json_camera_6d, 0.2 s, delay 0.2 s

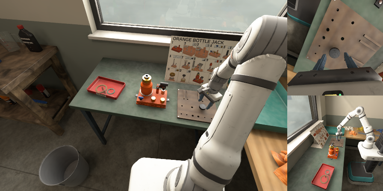R 377 49 792, 0 66 75, -42 -68 60, 58. Base. Camera 684, 0 -66 -75
{"arm": {"position": [0.377, 0.049, 0.792], "rotation": [-0.905, 0.323, -0.275, -0.424, -0.682, 0.596], "gripper": 0.058}, "base": [0.000, 0.000, 0.000]}

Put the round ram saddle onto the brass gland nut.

{"arm": {"position": [0.377, 0.068, 0.812], "rotation": [-0.906, 0.323, -0.275, -0.424, -0.682, 0.596], "gripper": 0.058}, "base": [0.000, 0.000, 0.000]}
